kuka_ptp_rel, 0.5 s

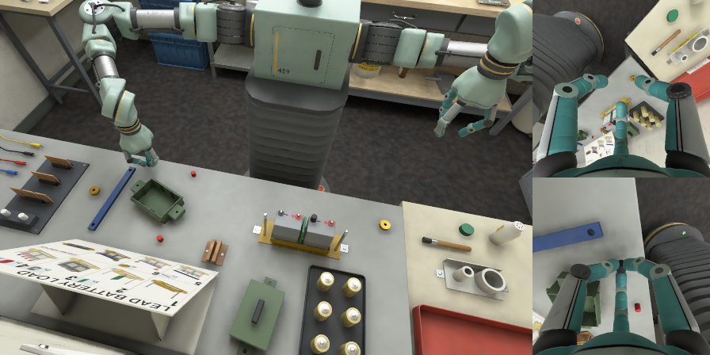R joints 107 77 -124 116 -120 87 58, 376 -428 37, 0 0 -100, -71 70 0, 9, tips 0 -12 146, 11 6 146, -12 7 146. L joints 120 79 -80 126 -131 161 59, 286 387 300, 0 0 -100, 26 96 0, 46, tips 0 31 146, 26 -15 146, -27 -16 146. Torso joints 367. Base. Camera 859 58 776, -56 -11 -82, -22 98 2

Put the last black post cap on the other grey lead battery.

R: PTP_REL {A1 -0.21, A2 -13.88, A3 4.66, A4 4.55, A5 3.31, A6 1.04, A7 3.78}
R: GRIP(0.0)
L: PTP_REL {A1 -0.08, A2 0.00, A3 0.07, A4 0.05, A5 0.05, A6 -0.06, A7 0.10}
L: GRIP(45.5)
